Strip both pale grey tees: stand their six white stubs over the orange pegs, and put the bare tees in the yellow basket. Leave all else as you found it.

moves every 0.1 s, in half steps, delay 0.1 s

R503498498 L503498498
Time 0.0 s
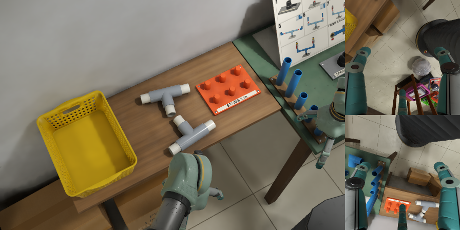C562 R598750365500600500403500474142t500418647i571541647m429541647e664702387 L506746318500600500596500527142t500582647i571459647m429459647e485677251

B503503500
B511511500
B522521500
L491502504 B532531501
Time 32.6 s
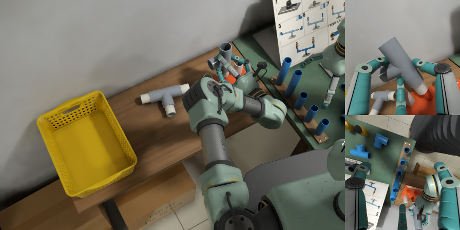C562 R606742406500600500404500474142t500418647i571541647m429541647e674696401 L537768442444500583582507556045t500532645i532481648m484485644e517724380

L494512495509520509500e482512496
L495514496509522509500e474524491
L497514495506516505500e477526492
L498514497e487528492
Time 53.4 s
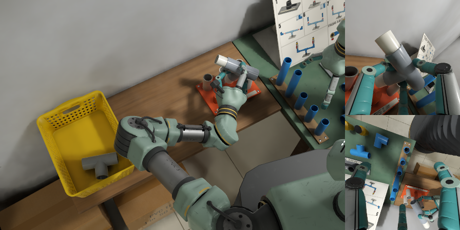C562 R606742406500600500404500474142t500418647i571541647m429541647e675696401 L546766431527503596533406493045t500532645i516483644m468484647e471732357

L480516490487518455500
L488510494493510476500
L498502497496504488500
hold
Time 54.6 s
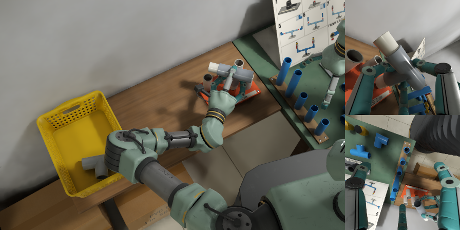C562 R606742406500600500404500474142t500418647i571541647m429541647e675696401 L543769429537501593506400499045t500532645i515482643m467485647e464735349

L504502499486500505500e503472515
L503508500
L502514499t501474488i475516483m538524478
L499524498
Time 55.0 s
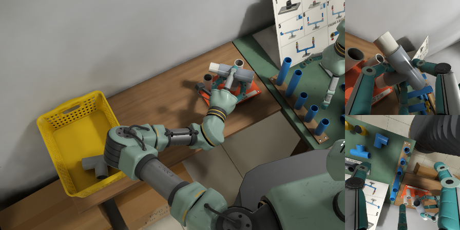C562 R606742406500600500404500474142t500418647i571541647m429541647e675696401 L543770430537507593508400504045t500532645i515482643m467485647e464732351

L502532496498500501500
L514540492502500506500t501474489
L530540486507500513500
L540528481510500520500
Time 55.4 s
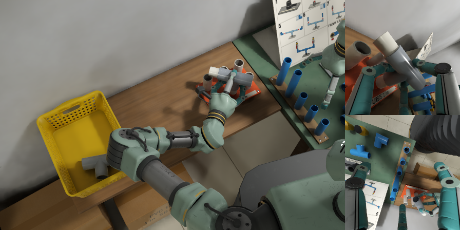C562 R606742406500600500404500474142t500418647i571541647m429541647e675696401 L544776429536508593510401504045t500532645i515482643m467485647e466736351

L545514480510500525500
L546500479509502523500t501474489m534526479
L548494478504502517500t501474489i470514482m531525480
L546482479503504508500i472522481m536520477e524496523
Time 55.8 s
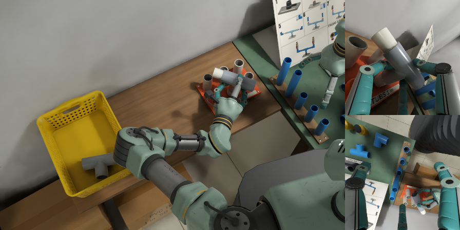C562 R605742406500600500404500473142t500418647i571541647m429541647e674696401 L547779428533507594525403498045t500532645i522482644m473486647e470740354

L545472480e516490518
L542460483
L536452484
L523448491500506493500t500480491i462529477m526524479
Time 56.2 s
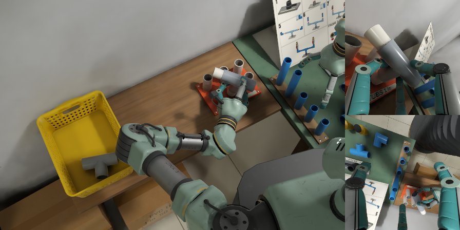C562 R605742406500600499404500473142t500418647i571541647m429541647e675696401 L550777427532509594527404500046t500526643i530475647m483479645e472739356

L510446497499506488500
L502448499500506486500
L494458502497504485500
L486462508494504482500t500477490i461523479m524521483
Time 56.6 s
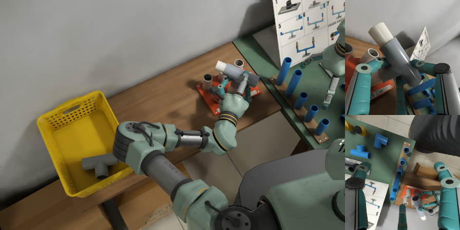C562 R606742405500600500404500474142t500418647i571541647m429541647e675696400 L551770426535507593522402499044t500530644i530481647m483483644e470735355

L475458510490500475500t500475489i464520480m526518483
L472464505486498460500
L475476496482494444500e475516469
L476486487476490426500m528517482e479540461
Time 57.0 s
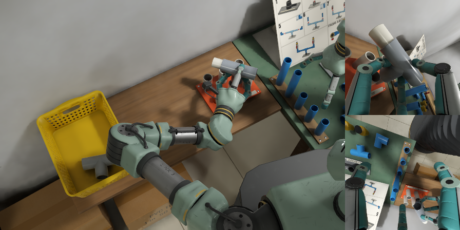C562 R606742406500600499404500474142t500418647i571541647m429541647e675696401 L548765428536507593508400505044t500531645i528481647m481485645e466732352

L476488483473488411500e480552455
L473490483470486403500i466522481
L468494483471486401500
L467498482471488398500
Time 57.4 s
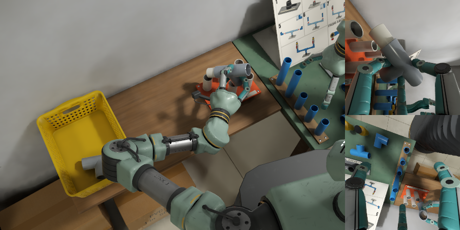C562 R606742406500600500404500474142t500418647i571541647m429541647e675696401 L543763426533505594460410518044t500531645i528481647m481485645e462740345

L464500481474488398500e490562438
L464504481477490399500e494558440
L467506482478490405500
L474512484483492421500t500474488m528516482
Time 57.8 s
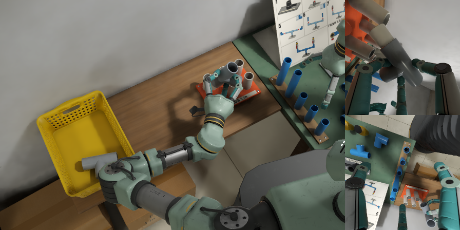C562 R606742406500600500404500474142t500418647i571541647m429541647e675696401 L537763423528502596415454526044t500531645i528481647m481485645e459750334

L482512488486494443500
L491508494494496467500
hold
hold
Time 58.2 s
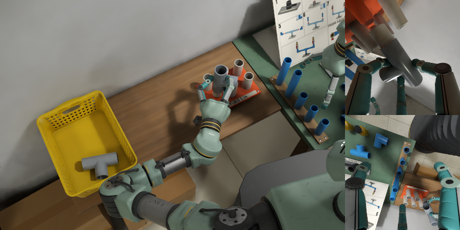C562 R606742406500600500404500474142t500418647i571541647m429541647e675696401 L533766421524500597403493524044t500531645i529481647m481484645e460757327

L500496497500500500500
hold
hold
L501500494
L499504491502500499500
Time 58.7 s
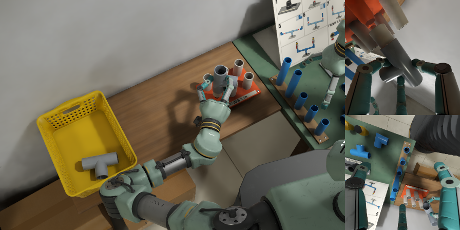C562 R606742406500600500404500474142t500418647i571541647m429541647e675696401 L533766421524500597403494524044t500531645i529481647m481484645e460758326

L499510491
L500514493
L500524497i466523481
L500534497
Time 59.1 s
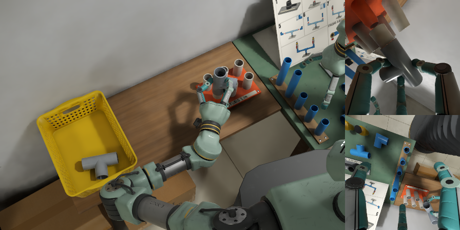C562 R606742406500600500404500474142t500418647i571541647m429541647e675696401 L533767420524500597403494524044t500531645i529481647m481484645e460759325

L500542497
L500544497e511516495
L500530497
hold
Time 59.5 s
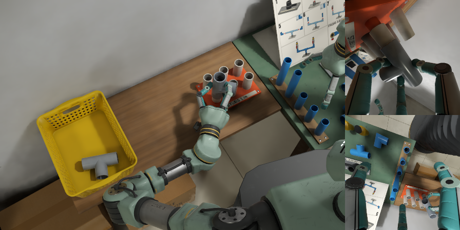C562 R606742406500600500404500474142t500418647i571541647m429541647e675696401 L533773420524499597403494524044t500531645i529481647m482484645e462763323

hold
L502498499
hold
Lt499480492i473518488m522513488
Lt500493498i490506497m508505497
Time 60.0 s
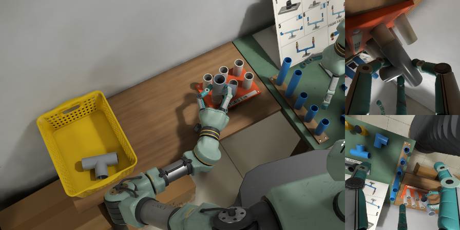C562 R606742406500600500404500474142t500418647i571541647m429541647e675696401 L533776420524499597403494524044t500531645i529481647m482484645e462763323

Lt500501500i501500500m499500500
Lt500502500i502499500m498499500
Lt500503500i502499500m497499500
Lt500503500i503499500m497498500
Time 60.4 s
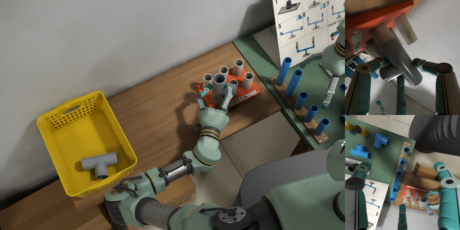C562 R606742406500600500404500474142t500418647i571541647m429541647e675696401 L533776420524499597403494524049t500534645i532480647m480483645e462763323

Lt500510501i506498499m485494501
Li506498499m486496501
Lt500505501i503499499m488497501
Li501500500
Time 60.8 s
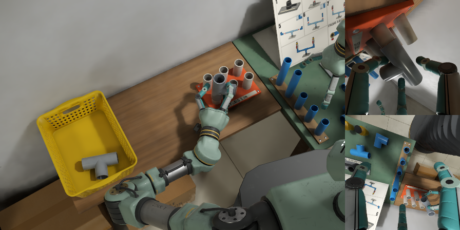C562 R606742406500600500404500474142t500418647i571541647m429541647e675696401 L533776420524499597403494524067t500543646i537478647m467479646e462763323

Lm497500500
L504504502498496494500i500501500
L508508504495494489500
L508508504495494489500
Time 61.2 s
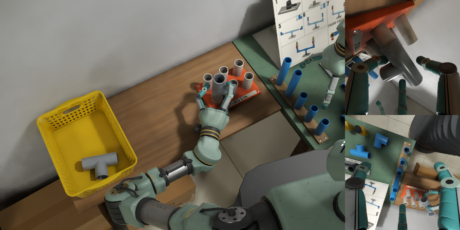C562 R606742406500600500404500474142t500418647i571541647m429541647e675696401 L533777421523500597403496523069t500542646i537478647m463479646e463763323

L503504500498496494500
L502500499
hold
hold
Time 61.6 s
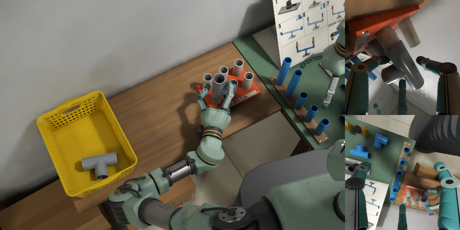C562 R606742406500600500404500474142t500418647i571541647m429541647e675696401 L534778421521500598402500521069t500542646i537479647m463479646e465766324

L500496500498496501500t500496500i496502500m504502500
L502496499497494500500
L502496499497494500500t500496500i496502500m504502500
Lt500496500i496503500m504503500
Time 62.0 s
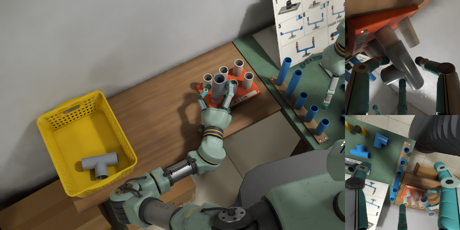C562 R606742406500600500404500474142t500418647i571541647m429541647e675696401 L534778421519501598402500519064t500540646i535480647m465480646e465766324

Lt500496500i496503500m504503500
Lt500496500i496503500m504503500
Lt500499500i495502500m504502500
Lt500501500i499500500m504502500
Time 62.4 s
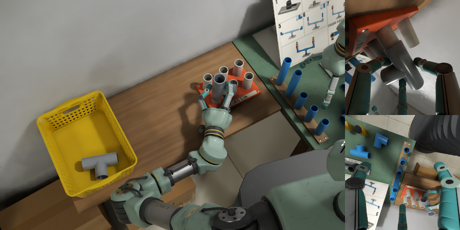C562 R606742406500600500404500474142t500418647i571541647m429541647e675696401 L534778421518502598402500518055t500536646i530483647m470483647e466767324

Lm504503500
L499496498500500497500m504503500
L493492500498500487500t500489497i486508495m512507495
L482490503494500475500t500477492i473516487m524514488
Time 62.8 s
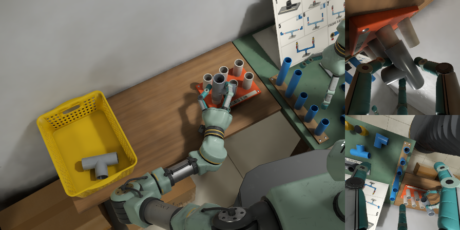C562 R606742406500600500404500474142t500418647i571541647m429541647e675696401 L534778421518502598402500518053t500537647i529483647m473484647e466767324

L471490504492500469500t500469488i465521479m533520479
L465492506492498469500t500471488i467519480m531520480
L463488507494498475500
L460484509496498481500m529524480
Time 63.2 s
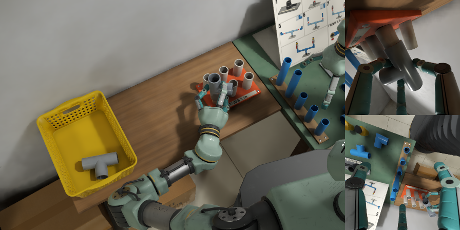C562 R606742406500600500404500474142t500418647i571541647m429541647e675696401 L531777422519503598403517518045t500532646i526484646m477482645e464766322

L461474511t500477490m527527481
L463462510t500477490i464521479m527525481
L464452508
L467446509e484472512
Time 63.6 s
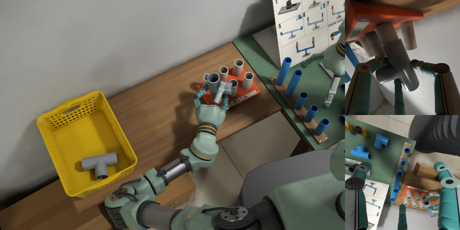C562 R607742406500600499404500474142t500418647i571541647m429541647e675696401 L529776422521505598405526519046t500528644i533482647m485477644e462765320

L479442505509494509500e488474518
L490444503511494512500i454523477m517527485e495480523
L497448502510494515500
L504464499506496515500
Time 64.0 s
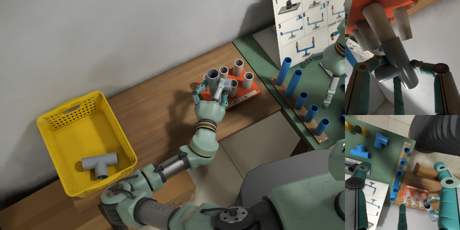C562 R606742405500600500404500473142t500418647i571541647m429541647e674696401 L528768422519504598404522518046t500527644i535481647m487478643e460761322

L513466498507498520500t500478490i461524479m522522483
L523460494508500521500t500474488i465522480m526517482
L520466493507500517500
Li465523481m526516482
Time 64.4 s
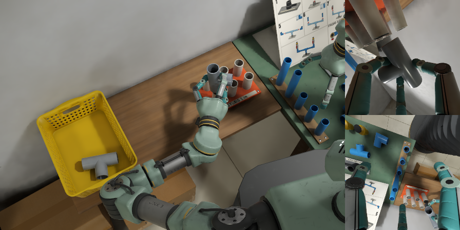C562 R605742406500600499404500473142t500418647i571541647m429541647e674696401 L530763422518502598402511517045t500531645i532483647m483483644e460759326

hold
L500496497
hold
L499496498i464523479m524516483
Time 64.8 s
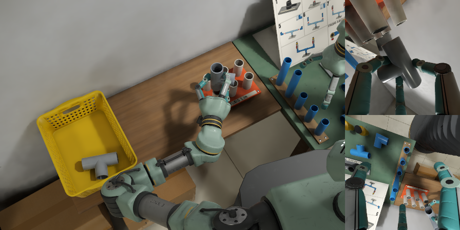C562 R606742406500600500404500474142t500418647i571541647m429541647e675696401 L531761422518502598402508517045t500531645i533484647m485482643e461759327

L496486498492500503500
L487478495480500507500
L455472485464504516500
L421476475450506523500t499474488m523516485
